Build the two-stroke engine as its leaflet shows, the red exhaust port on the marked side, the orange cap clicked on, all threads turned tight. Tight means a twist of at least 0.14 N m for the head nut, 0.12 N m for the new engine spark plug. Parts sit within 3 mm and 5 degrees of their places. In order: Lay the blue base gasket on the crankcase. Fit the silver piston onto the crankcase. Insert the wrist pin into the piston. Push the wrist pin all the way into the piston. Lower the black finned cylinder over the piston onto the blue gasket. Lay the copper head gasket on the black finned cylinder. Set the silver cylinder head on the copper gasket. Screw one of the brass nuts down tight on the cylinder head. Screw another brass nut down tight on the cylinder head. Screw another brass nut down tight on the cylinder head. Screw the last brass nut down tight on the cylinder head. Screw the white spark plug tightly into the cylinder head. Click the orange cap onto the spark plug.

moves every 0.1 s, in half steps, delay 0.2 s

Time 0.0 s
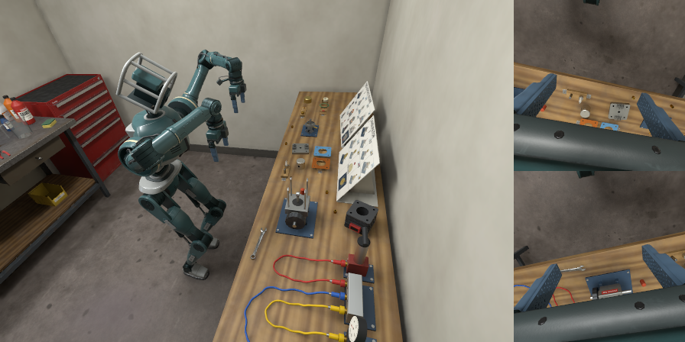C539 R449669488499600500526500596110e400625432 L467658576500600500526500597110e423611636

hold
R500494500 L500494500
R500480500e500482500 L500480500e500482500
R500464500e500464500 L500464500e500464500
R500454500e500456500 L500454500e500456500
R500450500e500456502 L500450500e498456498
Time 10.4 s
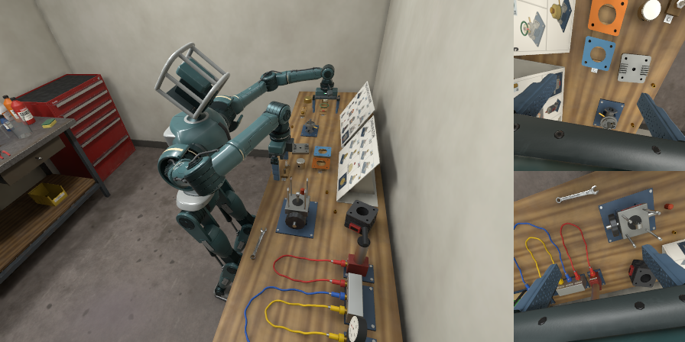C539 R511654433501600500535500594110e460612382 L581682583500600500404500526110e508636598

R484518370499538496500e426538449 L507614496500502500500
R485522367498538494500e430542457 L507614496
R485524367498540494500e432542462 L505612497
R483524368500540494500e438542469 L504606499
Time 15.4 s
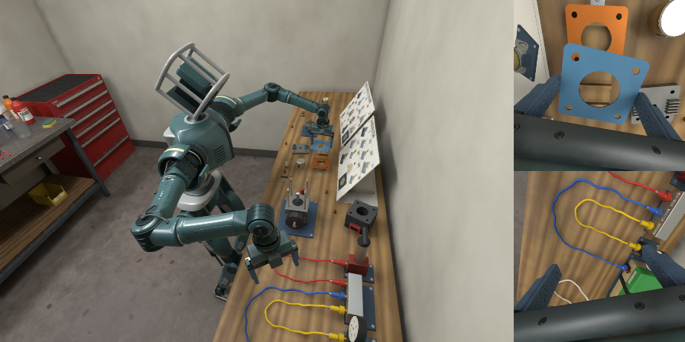C539 R502677350512599497594490534110e422638360 L575724567500600501412500548100e509650598

L456440390498538501500
L456444392500540500500
L455446388501540502500
L455448386499540502500
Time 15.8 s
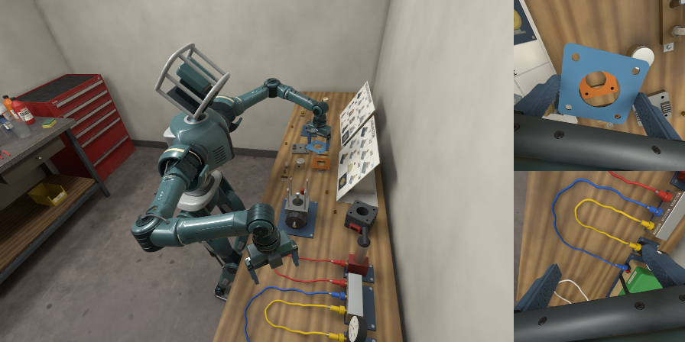C539 R502677350512599497594490534110e422638360 L566710544500600500429500571100e512643595

L455450386498542501500e530470442
L453454386500542500500e530468434
L453458386500540500500e530476426
L454462384498540501500e526480420
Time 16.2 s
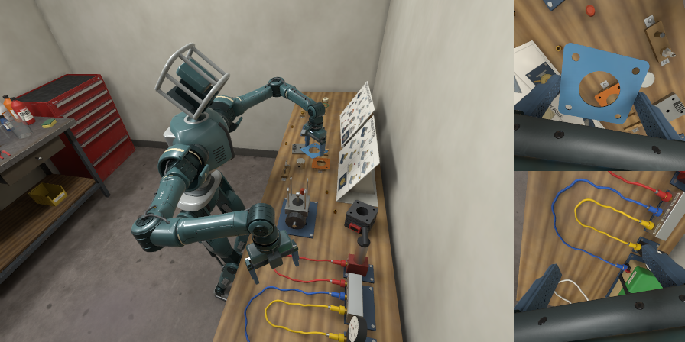C539 R502677350512599497594490534110e422638360 L556698519500600500454500589100e518638584

L454464384498542501500e524480411
L452468383500542500500e519480402
L452474383500542500500e512482399
L454486384498542501500e506490399
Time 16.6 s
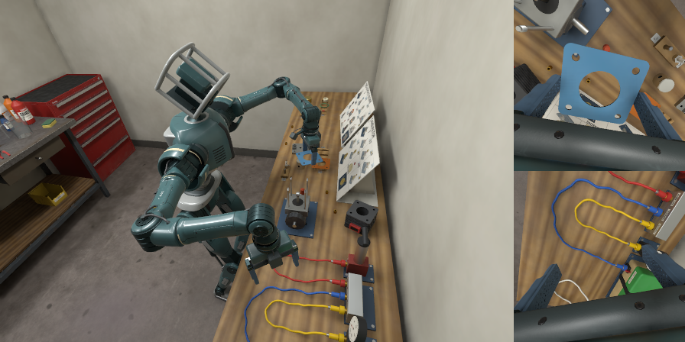C539 R502677350512599497594490534110e422638360 L546689494500600500485500599100e524633566

L456498392498540501500
L463512410500532500500
L474524433500524500500
L485526459498514501500
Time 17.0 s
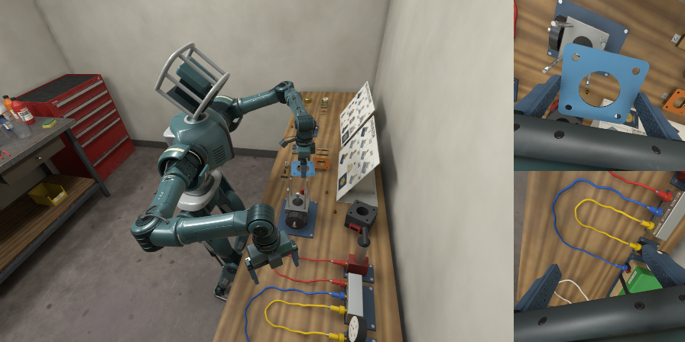C539 R502677350512599497594490534110e422638360 L535686469500600500516500599100e526630544

L493520481498506499500
hold
L500504500
hold
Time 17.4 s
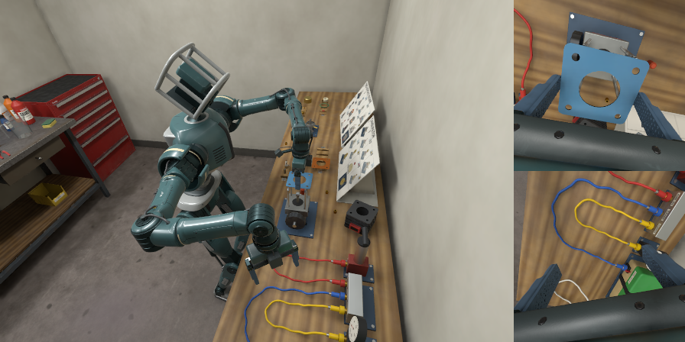C539 R502677350512599497594490534110e422638360 L531691459500600500528500596100e525634534

hold
L499504502
L495508505
L494514510501498502500
L494518510
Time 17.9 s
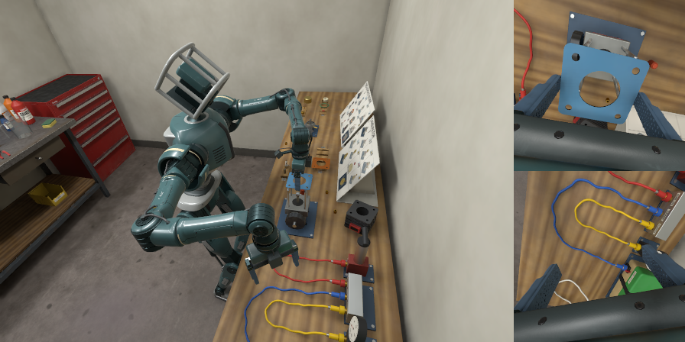C539 R502677350512599497594490534110e422638360 L531691459500600500528500596100e525634534

L496518507
L499516502502500499500
L500516500
L500518500
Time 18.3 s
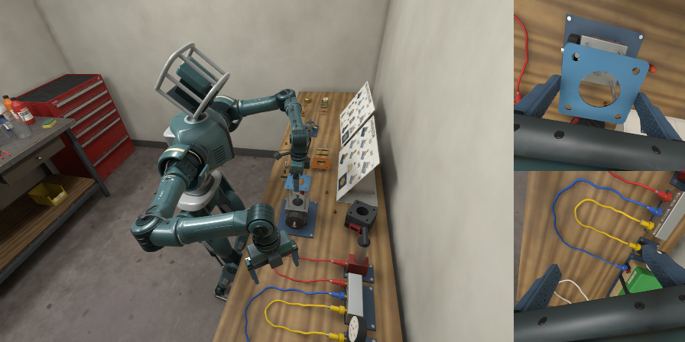C539 R502677350512599497594490534110e422638360 L530695461499600500527500596100e526636536

L500530500e501510498
L500544500e502514499
L500558500
L500566500
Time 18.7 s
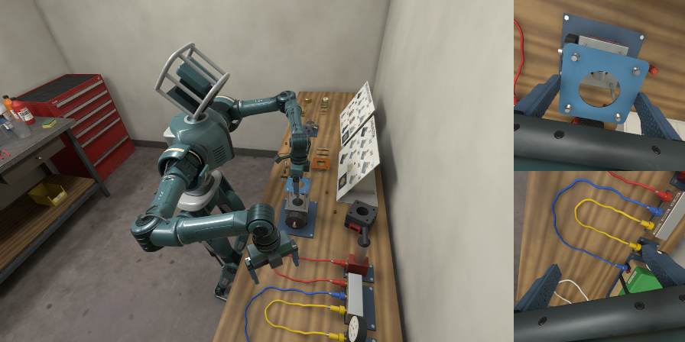C539 R502677350512599497594490534110e422638360 L530700461500600501527499596100e526638535

L500570500
L500566500
L500560500
L501550502
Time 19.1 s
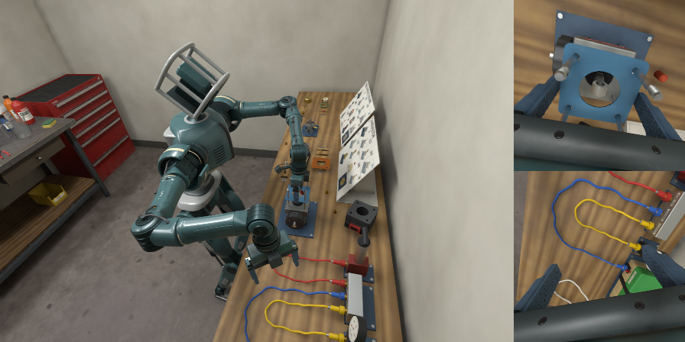C539 R502677350512599497594490534110e422638360 L530714461500600501527499596100e527644534

L500532500e501512496
L502516499e499502498
hold
L500500500
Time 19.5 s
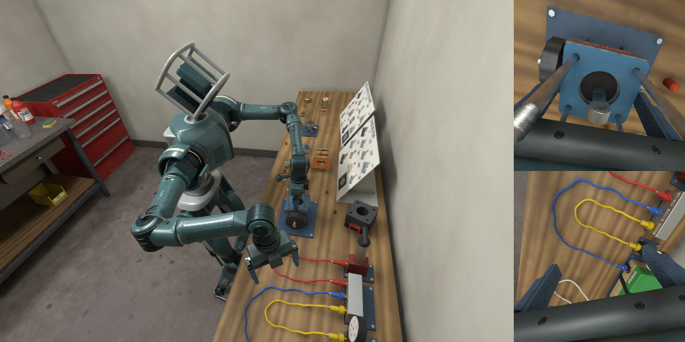C539 R502677350512599497594490534110e422638360 L530724461499600501527499596100e527650533

hold
hold
L500500500500500500510
hold
hold
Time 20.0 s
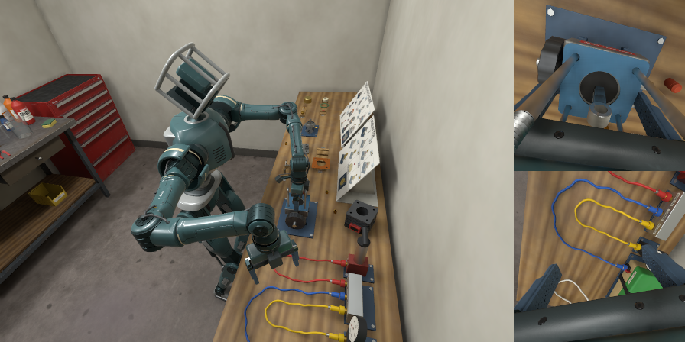C539 R502677350512599497594490534110e422638360 L530725461500600501527499596100e527650533

hold
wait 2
L500488500
L500470500
L500444500
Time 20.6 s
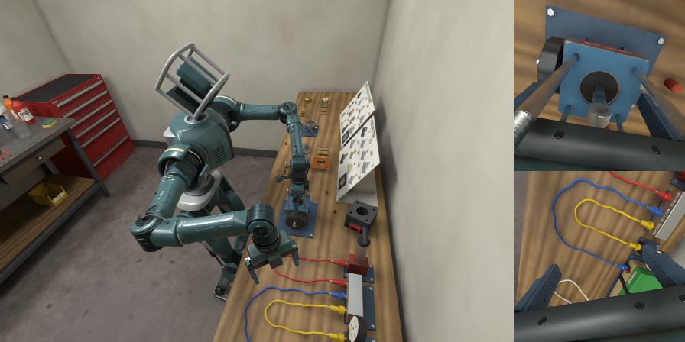C539 R502677350512599497594490534110e422638360 L530724461500600501527499596110e527650533

L500424500
L500410500e497450505
L499406502500498500500e495446505
L500404506500496500500e494450510
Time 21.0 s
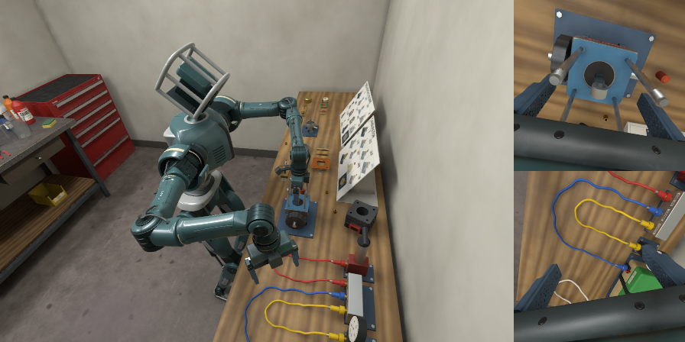C539 R502677350512599497594490534110e422638360 L530711461500600501527499596110e527645534

L503410518500494500497e495454518
L506426546500484500500
L510446574500472500497
L517474601500462500497
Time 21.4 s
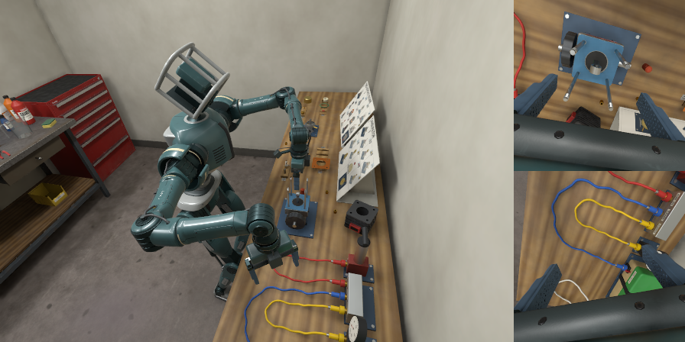C539 R502677350512599497594490534110e422638360 L531689466500600500520499598107e526632541

L520498621500454500497
L521520631501450502497e482506625
L520532629501450502497e472510619
L519542625502452499497
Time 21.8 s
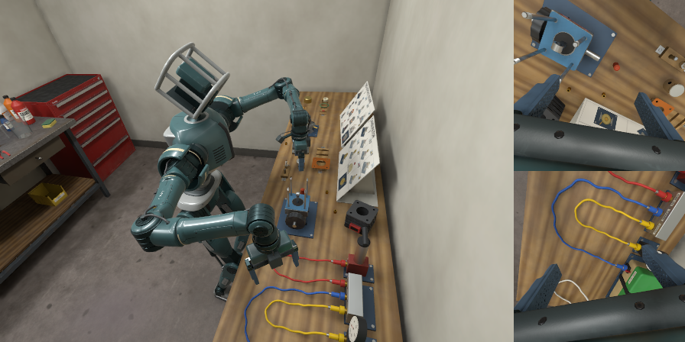C539 R502677350512599497594490534110e422638360 L535688491500600500487500599101e524631565

L519548625502452499497
L519556623501452502497
L518562621501454502500
L519566617500456500497e443534582
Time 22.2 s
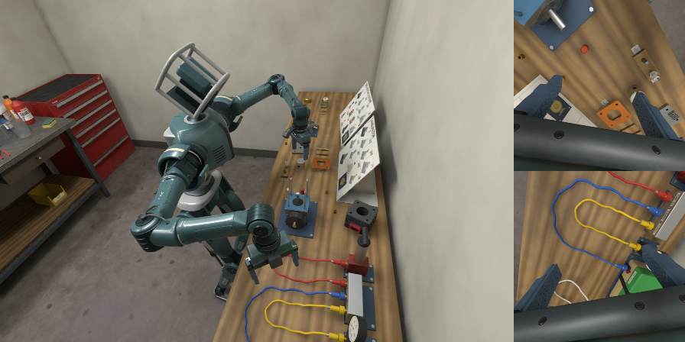C539 R502677350512599497594490534110e422638360 L539698518500600500452500588095e515637589

L518572613500456500500e441530572
L518580605500460500497
L516584591502466499500
L512582574502472499497
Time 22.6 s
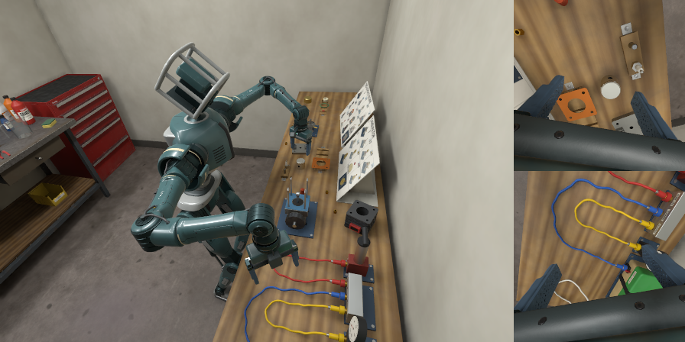C539 R502677350512599497594490534110e422638360 L542711540500600499429500570089e505643602

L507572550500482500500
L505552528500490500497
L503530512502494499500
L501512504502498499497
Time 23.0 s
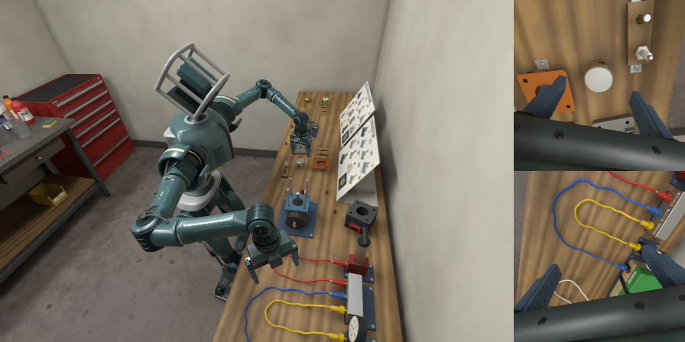C539 R502677350512599497594490534110e422638360 L545729555499600500417500556083e498650609

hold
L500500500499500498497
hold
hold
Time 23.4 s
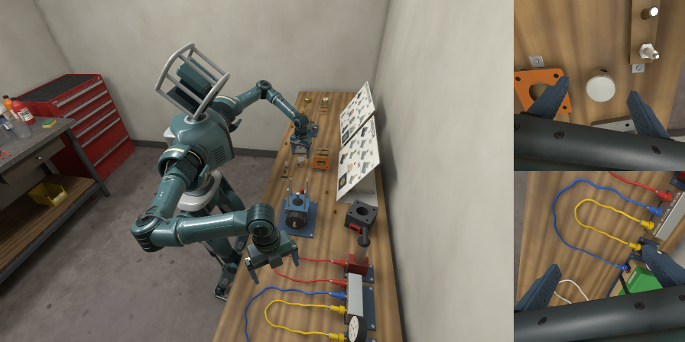C539 R502677350512599497594490534110e422638360 L545731555500600500417500555077e499650609

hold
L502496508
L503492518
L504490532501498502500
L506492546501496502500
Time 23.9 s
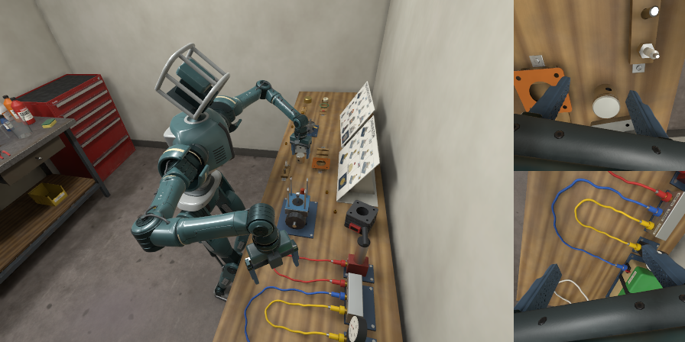C539 R502677350512599497594490534110e422638360 L545731556500600500417500555077e498650609

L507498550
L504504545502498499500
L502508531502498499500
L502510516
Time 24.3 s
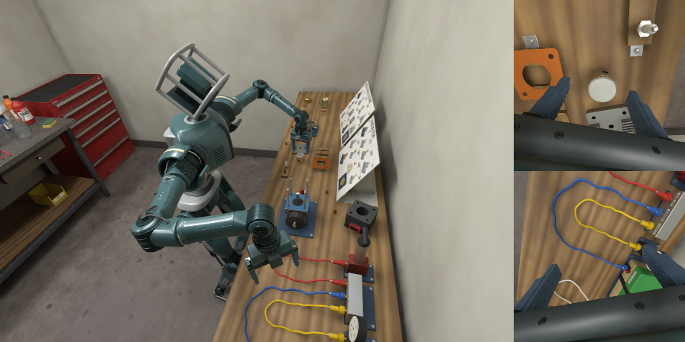C539 R502677350512599497594490534110e422638360 L546729566500600500415499553077e492651613

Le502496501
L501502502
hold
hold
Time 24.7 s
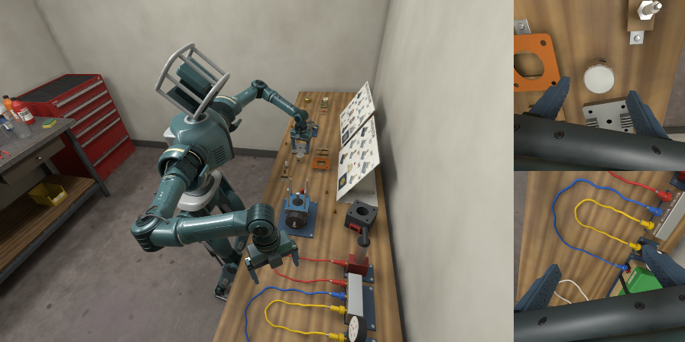C539 R502677350512599497594490534110e422638360 L547731569500600501415499553077e492651613

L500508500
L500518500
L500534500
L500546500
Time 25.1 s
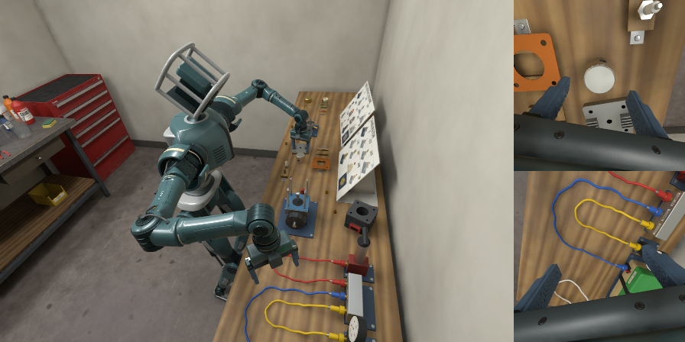C539 R502677350512599497594490534110e422638360 L547731569500600501415499553077e492651613

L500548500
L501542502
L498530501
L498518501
